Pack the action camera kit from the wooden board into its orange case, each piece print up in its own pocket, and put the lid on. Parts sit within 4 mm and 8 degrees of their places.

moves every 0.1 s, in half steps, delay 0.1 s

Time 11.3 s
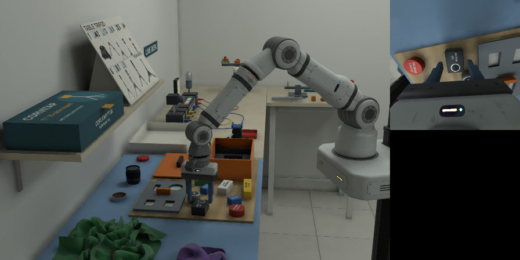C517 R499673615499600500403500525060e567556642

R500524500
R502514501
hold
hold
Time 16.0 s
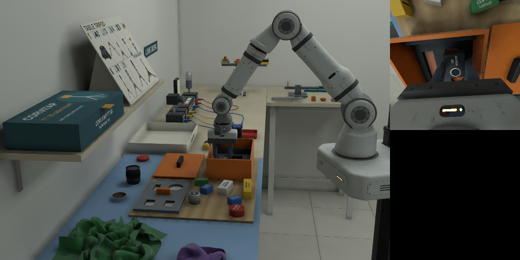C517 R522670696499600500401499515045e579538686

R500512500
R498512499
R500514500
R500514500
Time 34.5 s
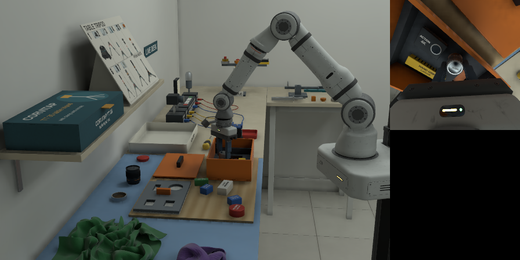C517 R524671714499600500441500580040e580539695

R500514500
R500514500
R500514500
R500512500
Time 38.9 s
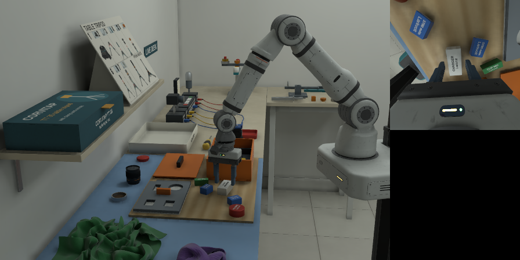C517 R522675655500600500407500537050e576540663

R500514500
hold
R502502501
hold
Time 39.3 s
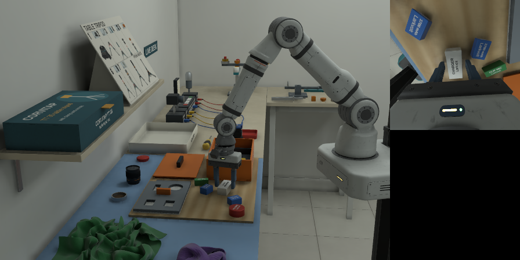C517 R522678655499600500407500537050e574542663

hold
R500500500500500500460
R500500500500500500460
R500500500500500500460
R500498500500500500460
R500498500500500500463
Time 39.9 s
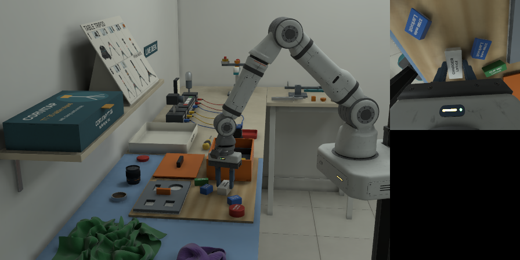C517 R522678655499600500407500537036e574542663

hold
R500498500
R500488500
R500474500
R501448498
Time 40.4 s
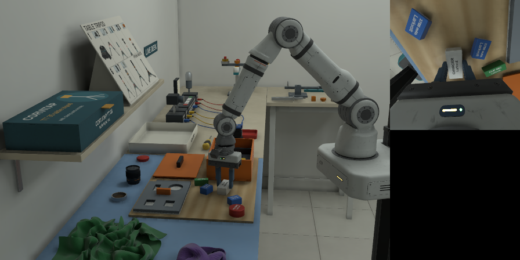C517 R522677655499600500407500537035e574541663

R502426501
R502410513500502500500
R505408528501506498500
R508424555501518498500
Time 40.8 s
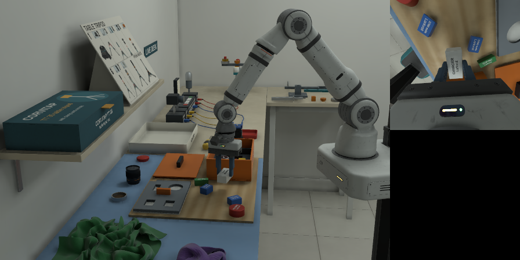C517 R522664655499600500407499537035e582534664

R511446576500530500500
R513470583500538500500
R514484576500542500500
R511492570501542498500
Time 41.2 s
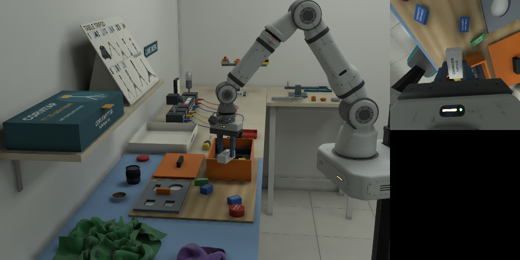C517 R524651669499600500415500553035e591528671

R511496570500542500500
R511498570500540500500
R511498570502542501500
R511500570503542500500
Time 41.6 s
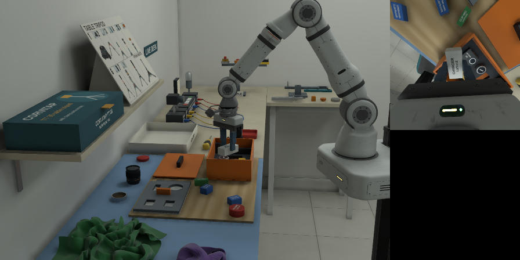C517 R526651681500600499432500573035e593527678

R511500570501542498500
R512502569500540500500
R511504570500540500500
R512510569500542500500
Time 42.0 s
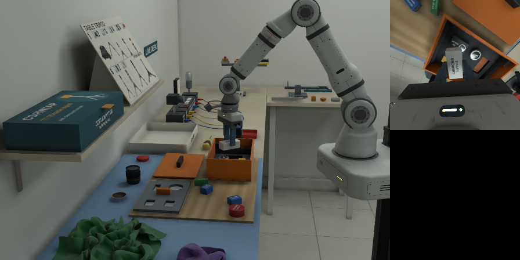C517 R529651697500600500459500591035e594527684

R511512570500542500500
R510516567500542500500
R510522567500540500500
R511534573501540498500
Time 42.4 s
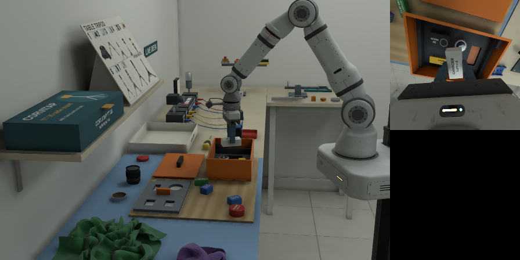C517 R531653712499600499488500599035e594528691

R511546576503536500500
R510556559502526501500
R505560536500514500500
R502548515
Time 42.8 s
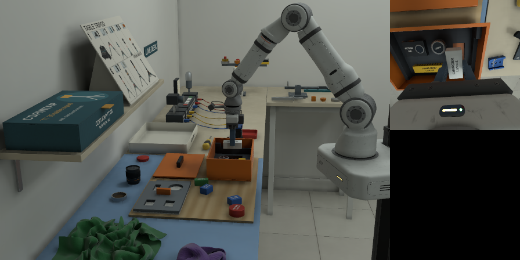C517 R534662726499600500512500599035e589533699

R500532506
R502514501
hold
hold
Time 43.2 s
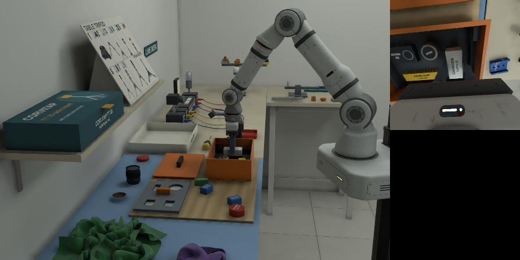C517 R534669728500600500515500599035e585537702

hold
hold
R500506500
R500512500
R500514500
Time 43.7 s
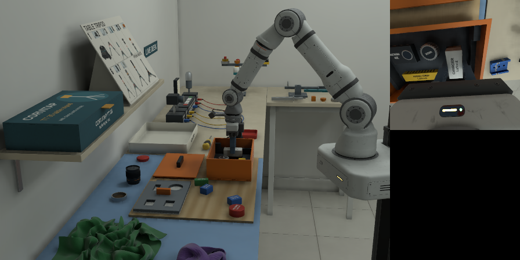C517 R534670728500600500515500599035e585537703

R500512500502500501500
R501512498
R501514498
R500516500
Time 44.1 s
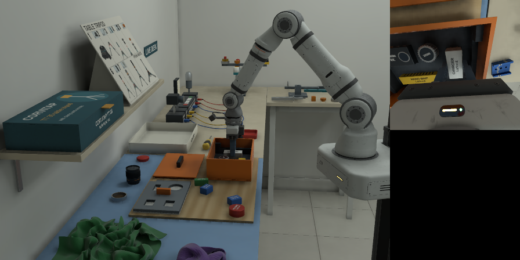C517 R534673728499600501515500599035e583539703

R500514500
R500510500
R500506500
hold
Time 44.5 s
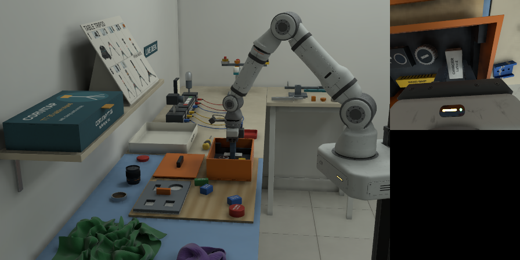C517 R534676728499600500515500599035e582540704

hold
R500502500500500500510
R500502500500500500508
R500500500
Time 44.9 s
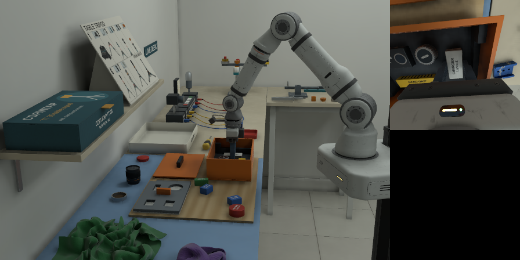C517 R534676728499600500514500599042e582540704

R502494501
R500486500
R498474499
R494454492
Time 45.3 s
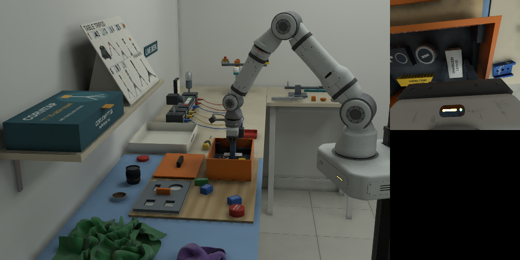C517 R534674728499600500514500599043e582540704

R487438481
R469432460
R452438437
R438450419
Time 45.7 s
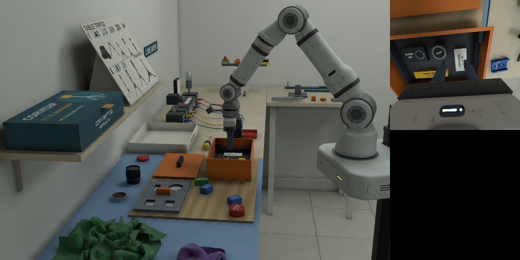C517 R530662722499600500514500599043e587535699

R433464412
R431476411
R431486411
R430492410
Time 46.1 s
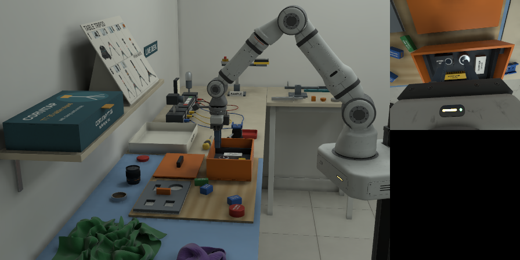C517 R516655705499600501514500599043e584534689

R428498409
R428500409
R430500410
R430500410
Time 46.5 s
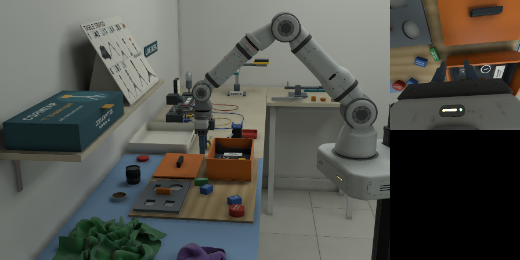C517 R501655686500600500514500599043e577539681

R428500409
R430500407
R430500407
R430504410
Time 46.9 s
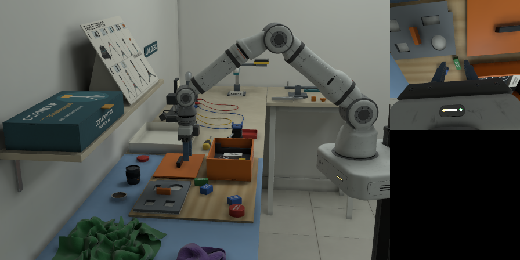C517 R487655668500600500514500599043e568547672

R430508410
R434520414
R439532421
R453544441
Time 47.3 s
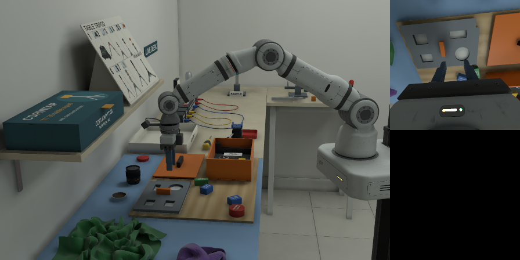C517 R474656652500600500514500599043e559560663

R469548462
R488540484
R497528495
R500514500
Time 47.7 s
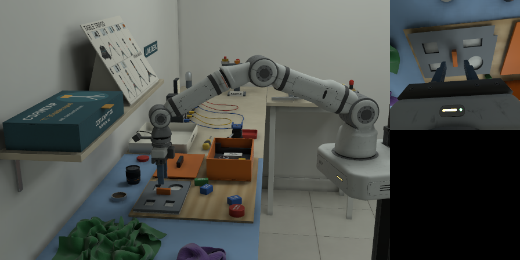C517 R467666643499600500515500599043e553573658

hold
hold
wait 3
R500504500500500500485
R501512498
